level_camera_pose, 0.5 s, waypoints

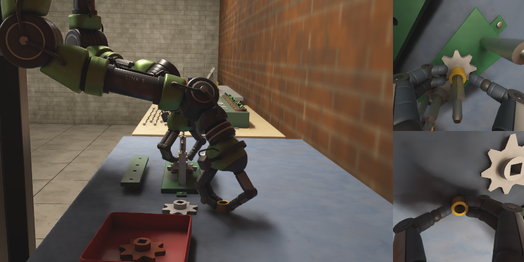R 65 313 790, 0 100 0, -83 0 55, 19, tips 0 -18 128, 12 18 130, -12 18 131. L -31 281 1043, 0 100 0, 78 0 62, 36, tips 0 26 129, 12 -25 130, -12 -29 130. Base. Camera 320, 0 18 98, 100 -2 0
R516578448500600500417500555019t500500500i500500500m500500500 L492570511500600500578500562036t500500500i500500500m500500500 B500500500

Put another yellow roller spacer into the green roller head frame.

R516568448500600500417500555004t500505498i500495498m500494497 L492562511500600500579500562036t500501500m500502500
